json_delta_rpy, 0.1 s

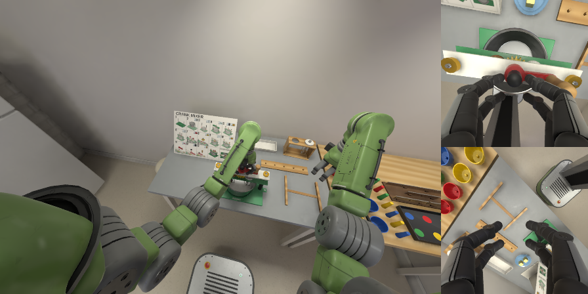R 521 -331 303, 0 1 -100, -70 72 0, 39, tips 18 -28 147, 18 27 147, -18 27 147, -18 -27 147. L 524 -4 208, 0 0 -100, 13 -99 0, 34, tips 18 25 147, 18 -25 147, -18 -24 147, -18 24 146. Base. Camera 111 15 836, 64 14 -75, 22 -98 0

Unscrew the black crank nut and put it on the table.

{"right": {"grip": 0.32}, "left": {"rotation": {"roll": 0.0, "pitch": 0.0, "yaw": 1.0}, "grip": 0.16, "thumb": {"thumb_x": 0.0, "thumb_y": -5.0, "thumb_z": 0.0}, "index": {"index_x": 0.0, "index_y": 6.0, "index_z": 0.0}, "middle": {"middle_x": 0.0, "middle_y": 5.0, "middle_z": 0.0}, "ring": {"ring_x": 0.0, "ring_y": -5.0, "ring_z": 0.0}}}
